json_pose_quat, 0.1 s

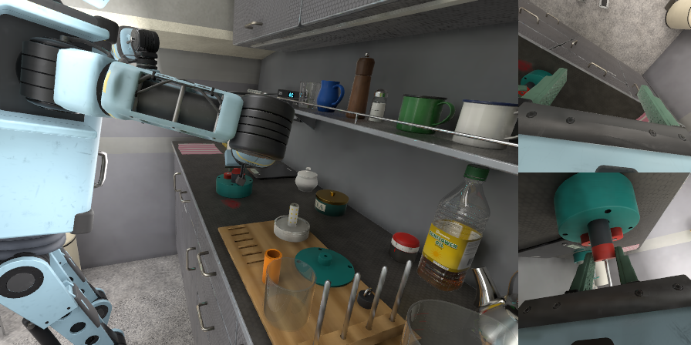R 511 -88 104, 35 73 -59, -90 43 0, 32. L 310 179 288, 0 0 -100, 0 100 0, 110. Base. Camera -44 -810 402, 64 70 -32, 75 -66 8
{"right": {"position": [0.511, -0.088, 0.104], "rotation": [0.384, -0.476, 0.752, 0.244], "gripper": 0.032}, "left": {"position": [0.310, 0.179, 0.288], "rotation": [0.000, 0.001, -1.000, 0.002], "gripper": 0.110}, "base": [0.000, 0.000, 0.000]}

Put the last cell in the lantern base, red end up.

{"right": {"position": [0.511, -0.089, 0.081], "gripper": 0.022}, "left": {"position": [0.309, 0.179, 0.288]}}
